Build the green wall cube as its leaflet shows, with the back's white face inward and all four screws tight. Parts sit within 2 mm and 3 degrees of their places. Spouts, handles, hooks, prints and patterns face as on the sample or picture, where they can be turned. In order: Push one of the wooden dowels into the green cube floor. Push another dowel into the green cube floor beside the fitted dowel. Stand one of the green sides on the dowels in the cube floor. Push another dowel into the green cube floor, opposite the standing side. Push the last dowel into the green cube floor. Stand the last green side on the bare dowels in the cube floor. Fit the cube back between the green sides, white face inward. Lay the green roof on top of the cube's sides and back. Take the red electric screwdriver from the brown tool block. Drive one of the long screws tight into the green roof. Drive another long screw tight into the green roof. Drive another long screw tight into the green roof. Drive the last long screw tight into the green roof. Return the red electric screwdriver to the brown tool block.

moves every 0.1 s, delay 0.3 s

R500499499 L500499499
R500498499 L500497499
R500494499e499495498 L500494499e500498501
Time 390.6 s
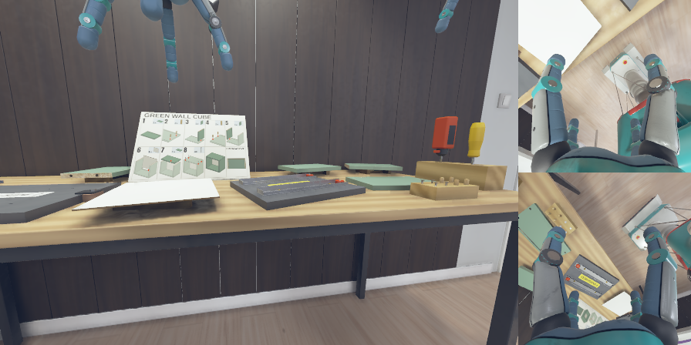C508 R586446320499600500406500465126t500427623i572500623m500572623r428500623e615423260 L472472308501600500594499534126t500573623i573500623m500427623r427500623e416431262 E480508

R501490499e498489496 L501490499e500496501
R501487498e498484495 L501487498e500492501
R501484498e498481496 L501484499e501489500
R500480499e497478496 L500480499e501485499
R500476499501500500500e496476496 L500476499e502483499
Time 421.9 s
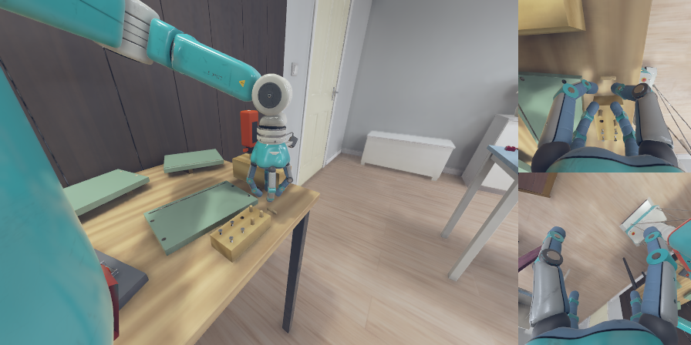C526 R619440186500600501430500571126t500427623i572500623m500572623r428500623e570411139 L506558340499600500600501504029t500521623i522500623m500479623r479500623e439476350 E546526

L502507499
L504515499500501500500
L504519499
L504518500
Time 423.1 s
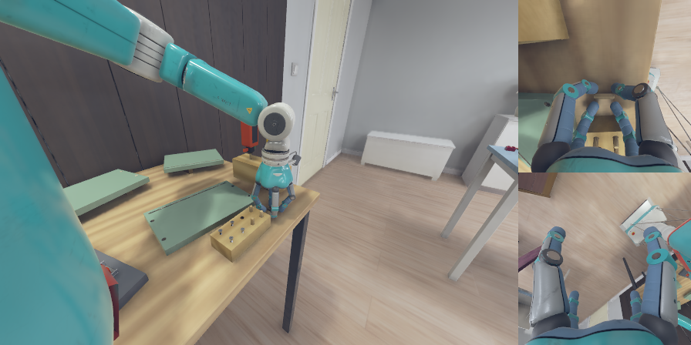C526 R619440186500600501430500571126t500427623i572500623m500572623r428500623e570411139 L508569340500600500600500502029t500521623i522500623m500479623r479500623e443484350 E546526

Lt500495500i495500500m500506500r505500500
Lt500495500i495500500m500506500r505500500
Lt500495500i494500500m500506500r505500500
Lt500495500i495500500m500506500r505500500
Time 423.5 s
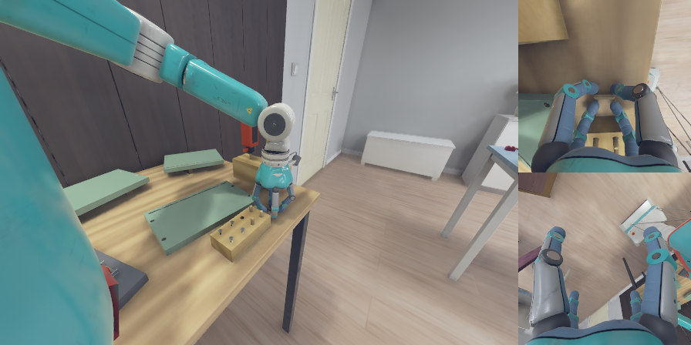C526 R619440186500600501430500571126t500427623i572500623m500572623r428500623e570411140 L508569341500600500600500502026t500519623i520500623m500481624r480500623e443484350 E546526

Lt500495500i494500500m500506500r505500500
Lt500495500i494500500m500506500r506500500
Lt500498500i496500500m500502499r506500500
Lt500497498i495500497m500507496r505500497
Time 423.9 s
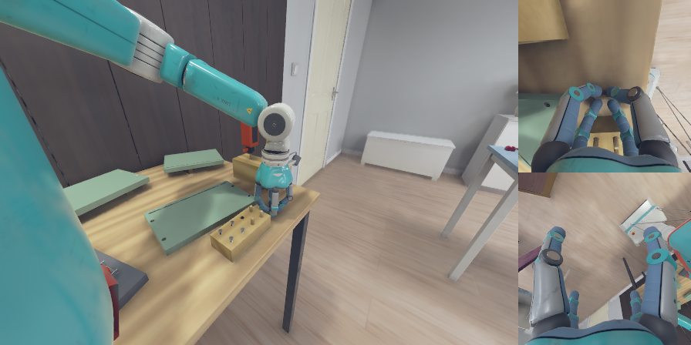C526 R619440186500600501430500571126t500427623i572500623m500572623r428500623e570411140 L508569341500600500600500502013t500513623i514500624m500487624r486500623e443484350 E546526

Lt500494496i491500494m500511494r509500494
Lm500509495
Lr506500496
Li491500495m500509495r507500496
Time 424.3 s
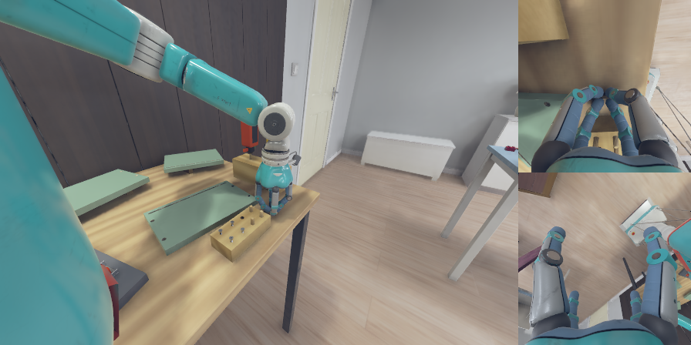C526 R619440186500600501430500571126t500427623i572500623m500572623r428500623e570411140 L508569341500600500600500502007t500511623i511500623m500490623r489500623e443484350 E546526

hold
hold
L499496500
L499493500
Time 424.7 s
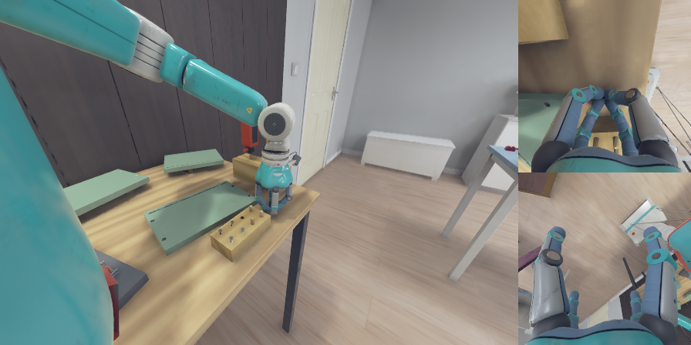C526 R619440186500600501430500571126t500427623i572500623m500572623r428500623e570411140 L508569341500600500600500502005t500509622i511500623m500491623r490500622e443484350 E546526

L500490500
L500489499
L500487499
L500485500
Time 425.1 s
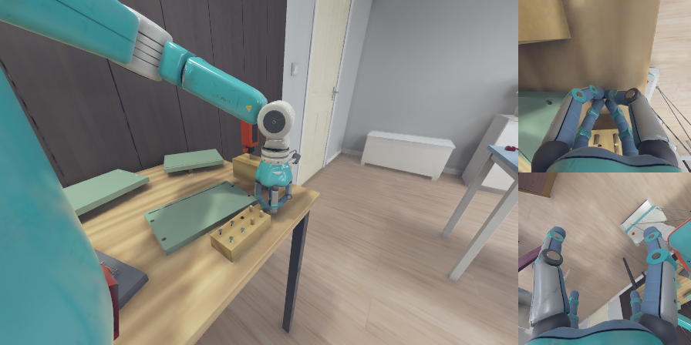C526 R619440186500600501430500571126t500427623i572500623m500572623r428500623e570411139 L508568341500600500600500502005t500509622i511500623m500491623r490500622e443483350 E546526

L500481500
L500479499e498487500
L499486499e499490500
L499495500
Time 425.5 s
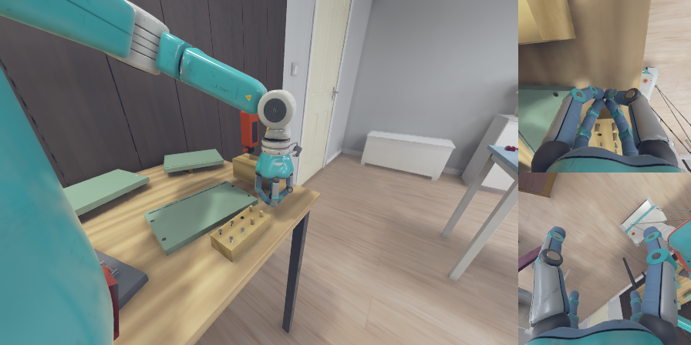C526 R619440186500600501430500571126t500427623i572500623m500572623r428500623e570411139 L508562341500600500600500502005t500509622i511500623m500491623r490500622e442481350 E546526

L499500500
hold
L498495500
L490479504500502499500
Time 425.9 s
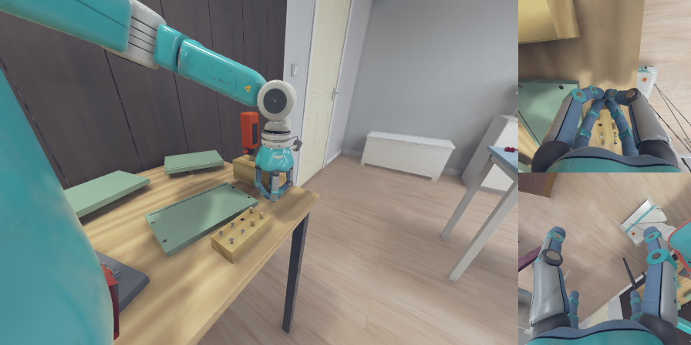C526 R619441186500600501430500571126t500427623i572500623m500572623r428500623e570412139 L508559341500600500600500502005t500509622i511500623m500491623r490500622e441478350 E546526

L481462509500504499500
L475455514500504500500
L472456517500504501500
L470460522499505500500
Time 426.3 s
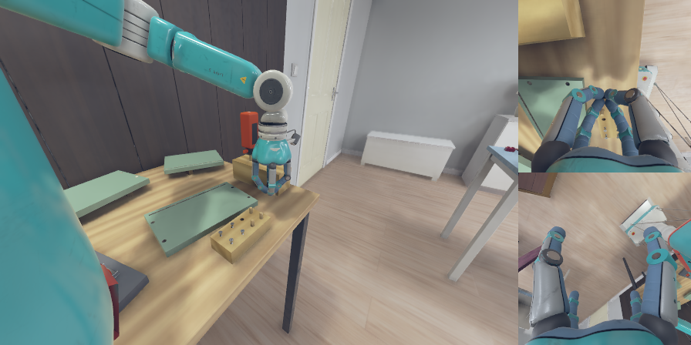C526 R619441186500600501430500571126t500427623i572500623m500572623r428500623e570412139 L505553342501600500600499500005t500509622i511500623m500491623r490500622e439476350 E546526

L468465526499505500500
L466470530500505500500
L465475532500505500500
L464480535500505500500
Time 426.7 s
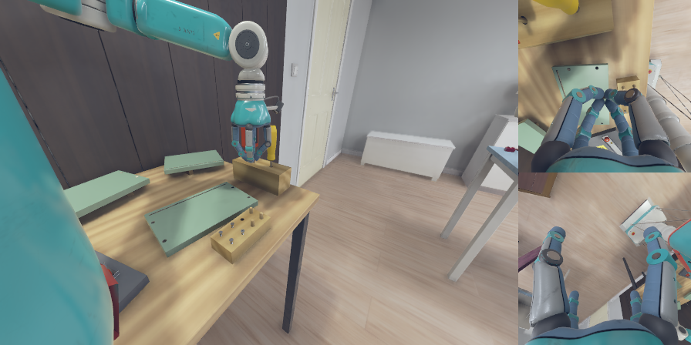C526 R619441186500600501430500571126t500427623i572500623m500572623r428500623e570412139 L493536351500600500600500493005t500509622i511500622m500491623r490500622e424465347 E546526

L464485537500505500500
L464491539500505501500
L465497540500505501500
L466504540500505500500
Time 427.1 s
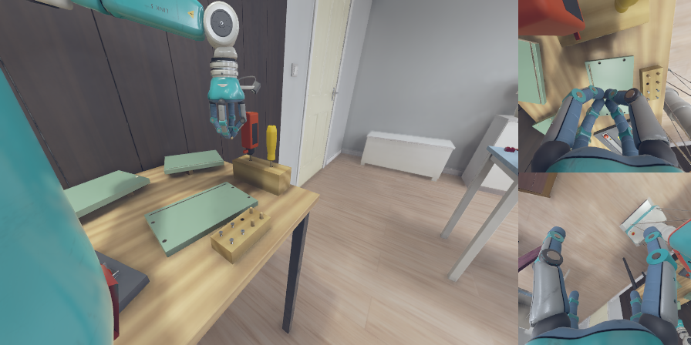C526 R619441186500600501430500571126t500427623i572500623m500572623r428500623e570412139 L478526365501600500599499486005t500509622i511500622m500491623r490500622e412459341 E546526

L467510540500506500500
L470518539500506500500e505506504
L474525537500506500500
R500499500 L481531532501506500500
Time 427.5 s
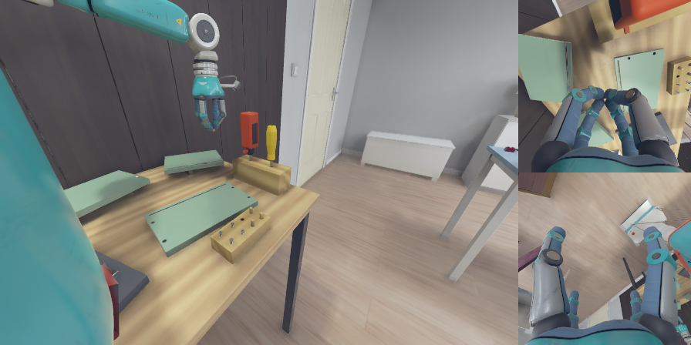C526 R619441186500600501430500571126t500427623i572500623m500572623r428500623e570412139 L463526382500600500598500479005t500509622i511500622m500491623r490500622e407458339 E546526

L486537525501506500500
L491538518501506500500
L495535512501505500500
L499522506
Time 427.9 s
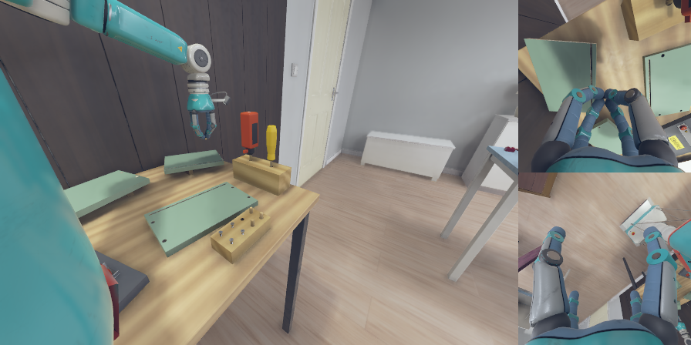C526 R619441186500600501430500571126t500427623i572500623m500572623r428500623e570412139 L453538397500600499595500470005t500509622i511500622m500491623r490500622e410463341 E546526

Lm501510495
hold
hold
L502506500
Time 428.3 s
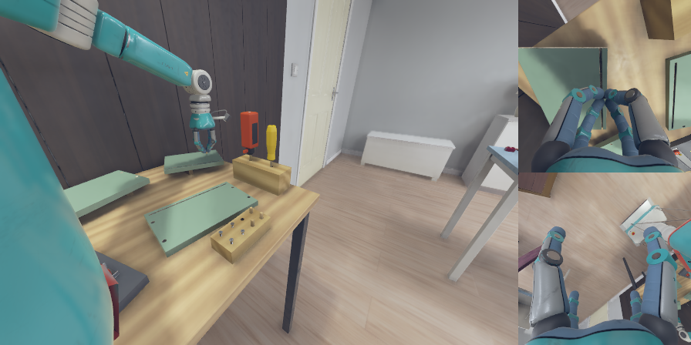C526 R619441186500600501430500571126t500427623i572500623m500572623r428500623e570412139 L451551402500600500594500465005t500509622i511500622m500491623r490500622e415471344 E546526

L504515500
L504518500
L502516500i491499495m501510495
L501511500i491499495m501510495
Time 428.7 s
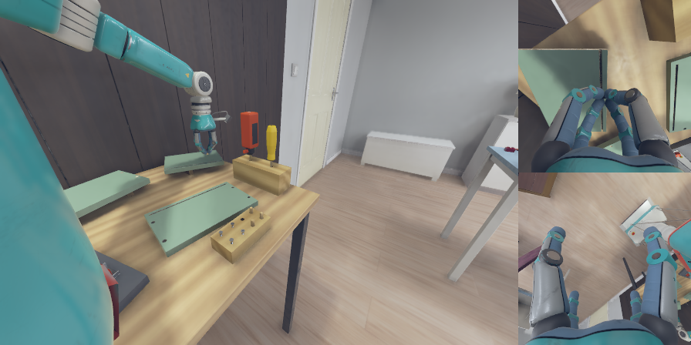C526 R619441186500600501430500571126t500427623i572500623m500572623r428500623e570412139 L452553402500600500594500465005t500509622i511500623m500491623r490500622e416471345 E546526

L500506500m501510495
L500504500
L500504499
L500502499
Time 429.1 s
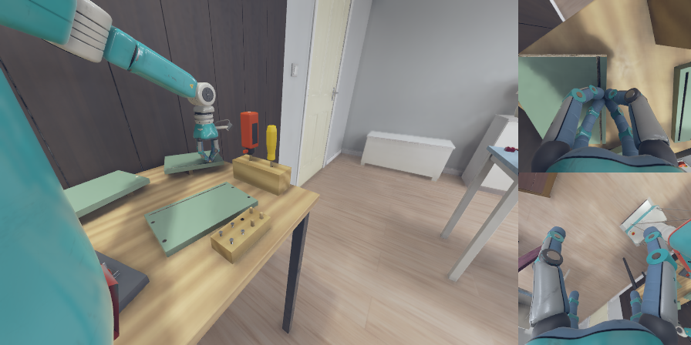C526 R619441186500600501430500571126t500427623i572500623m500572623r428500623e570412139 L453559402500600500594500465005t500509622i511500623m500491623r490500622e418475346 E546526

hold
hold
Lt500498499i495500498m500505498r504500498
Lt500501500i499500500m500501500r500500501
Lt500502500i502500500m500498500r498500500
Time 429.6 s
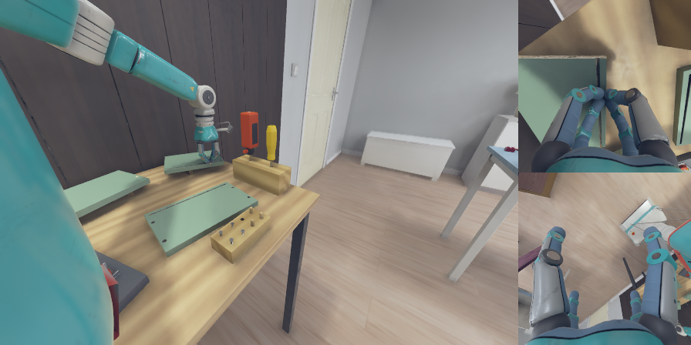C526 R619441186500600501430500571126t500427623i572500623m500572623r428500623e570412139 L453561402500600500594500465005t500509622i511500623m500491623r490500622e419476346 E546526

Lt500503500i503500500m500497500r497500500
Lt500504500i504500500m500496500r495500500
Lt500508500i508500500m500490500r492500500
Lt500508501m500490500
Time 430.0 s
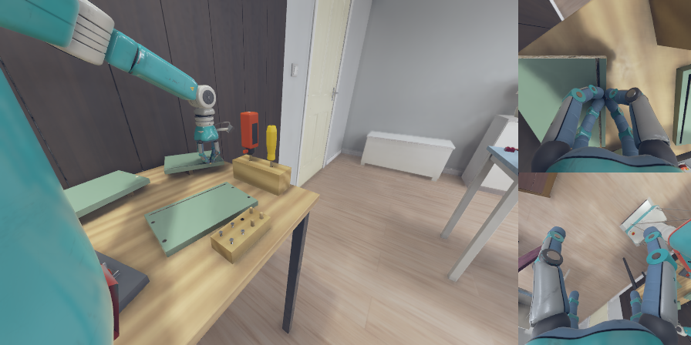C526 R619441186500600501430500571126t500427623i572500623m500572623r428500623e570412139 L453561402500600500594500465007t500511622i512500623m500490623r489500622e419476346 E546526

Lt500505501m500493500r495500501
Lm500498500
hold
L500493500
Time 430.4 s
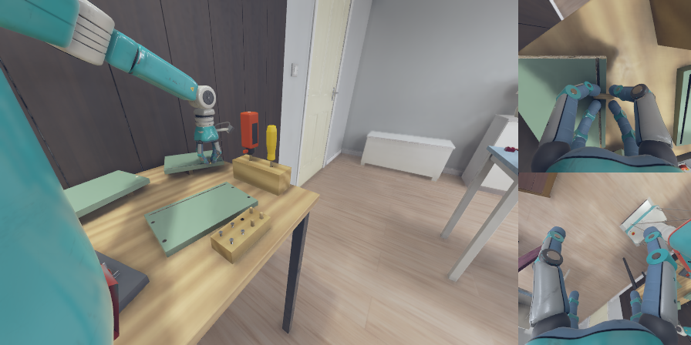C526 R619441186500600501430500571126t500427623i572500623m500572623r428500623e570412139 L453561402500600500594500465022t500518622i518500623m500483623r483500622e419476346 E546526

L499484500
L497479497500498502500
L494482492500493507500
L491486488501489511500
L489488485501487512500
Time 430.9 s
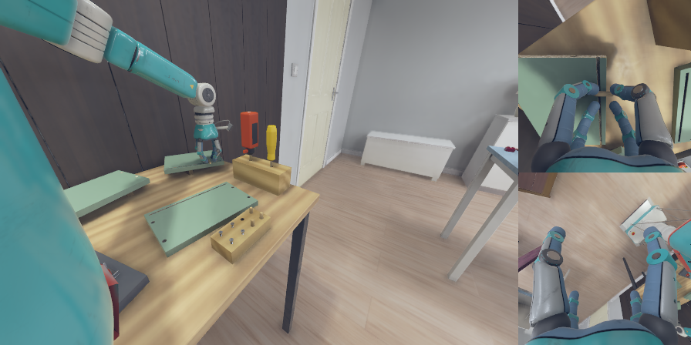C526 R619441186500600501430500571126t500427623i572500623m500572623r428500623e570412139 L453558402500600500594500465026t500520623i520500623m500480623r481500623e418475345 E546526

L488489484502487513500
L489490485503487513500
L490490485504487513500
L491489486506487513500
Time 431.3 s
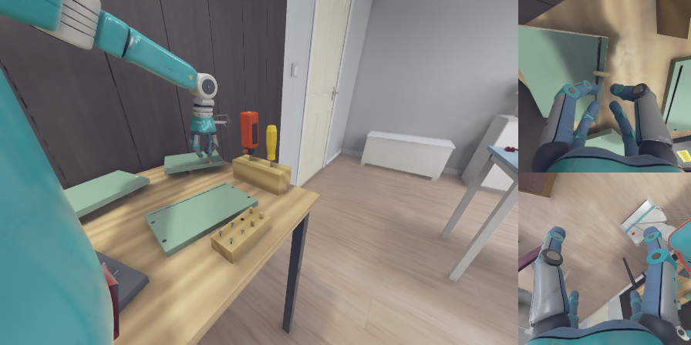C526 R619441186500600501430500571126t500427623i572500623m500572623r428500623e570412139 L450552398487599500597513479026t500520623i520500623m500480623r481500623e416470344 E546526

L491489487508487513500
L492489487509487512500
L493489488510488511500
L494490489512489511500e502494500
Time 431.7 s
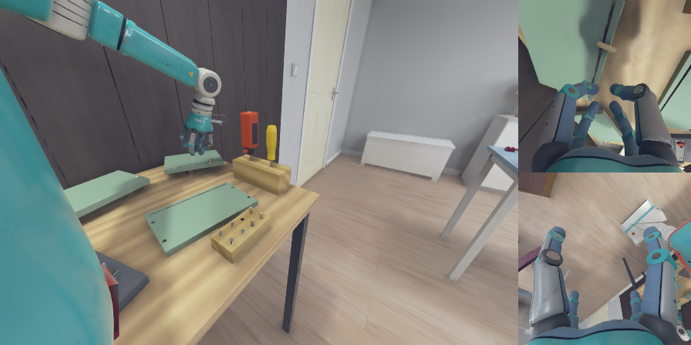C526 R619441186500600501430500571126t500427623i572500623m500572623r428500623e570412139 L445548391468595502595532499026t500520623i520500623m500480623r481500623e415467344 E546526

L495491490513490510500
L496491491513490509500
L496491491514491509500
L497492492516492508500
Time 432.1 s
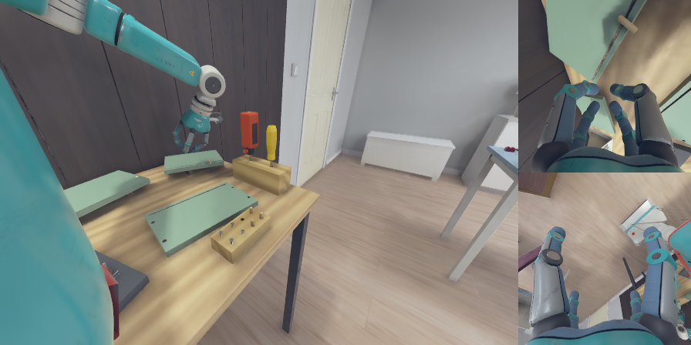C526 R619441186500600501430500571126t500427623i572500623m500572623r428500623e570412139 L441544387452587509586546521026t500520623i520500623m500480623r481500623e415465343 E546526

L498493493517493506500
L499493494517493506500
L499494495517494505500
L500496496518495503500
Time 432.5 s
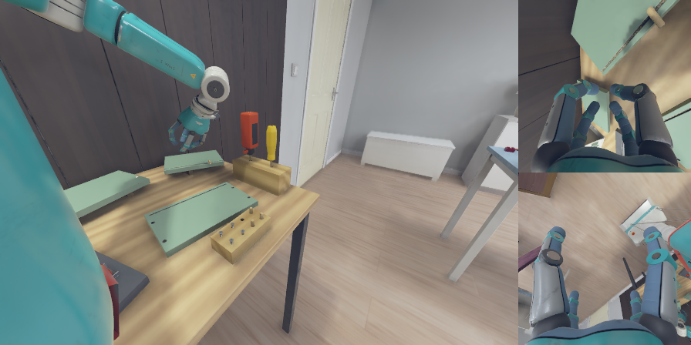C526 R619442186500600501430500571126t500427623i572500623m500572623r428500623e570412139 L440541383440578518577550540026t500520623i520500623m500480623r481500623e415464344 E546526

L501497497519496502500
L502498498519497501500
L503499499519498501500
L503500499519498499500
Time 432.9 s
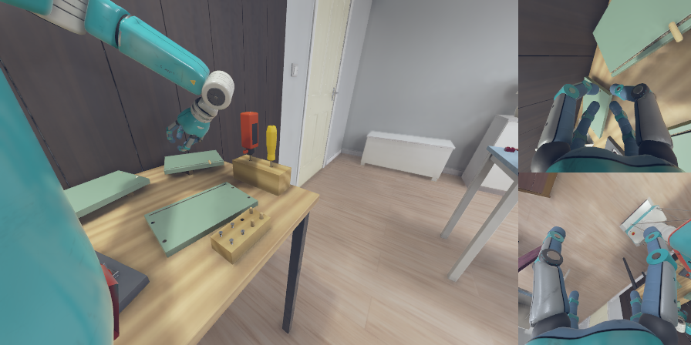C526 R619441186500600501430500571126t500427623i572500623m500572623r428500623e570412139 L439538381432566532568540561026t500520623i520500623m500480623r481500623e416465344 E546526

L505501500519499498500
L505502502519500497500
L506504503519501496500
L506505503519501495500
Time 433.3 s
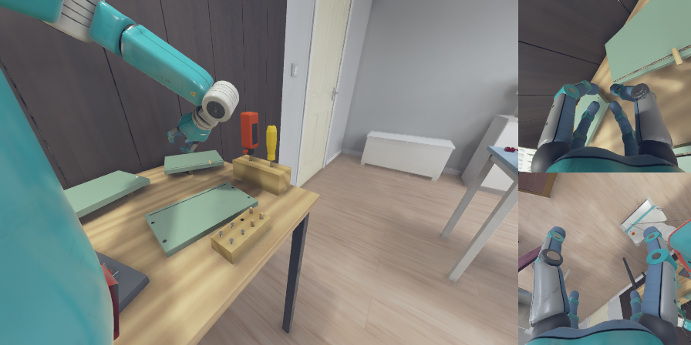C526 R619441186500600501430500571126t500427623i572500623m500572623r428500623e570412139 L441538381430555547565522573026t500520623i520500623m500480623r481500623e418468345 E546526

L507506503518501494500
L508508505517502493500e509510503
L509510506517503492500e511510503
L510510507517504492500e515507504
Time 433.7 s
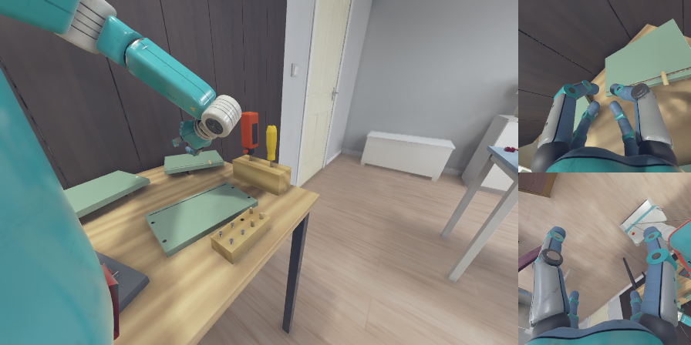C526 R619441186500600501430500571126t500427623i572500623m500572623r428500623e570412139 L443539383433545559566500575026t500520623i520500623m500480623r481500623e421472346 E546526

L510511507517504491500e518506504
L511513509516505490500e520506504
L512515509515505489500e523506504
L513517510514506488500e523509503
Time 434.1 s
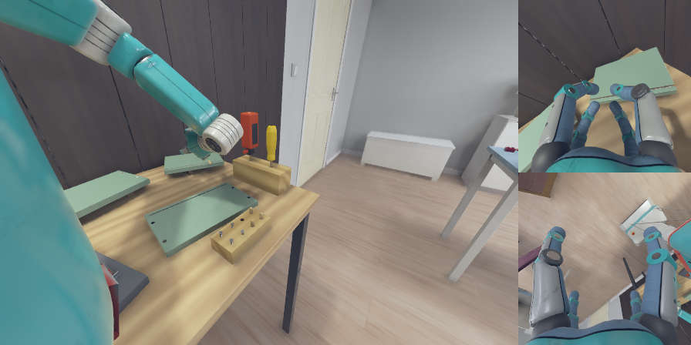C526 R619441186500600501430500571126t500427623i572500623m500572623r428500623e570412139 L447543386440533573567471568026t500520623i520500623m500480623r481500623e426476348 E546526

L514516511514506487500e517514501
L513517511514506487500e517517500
L509514508510505490500e517513500
L505506504505502495500
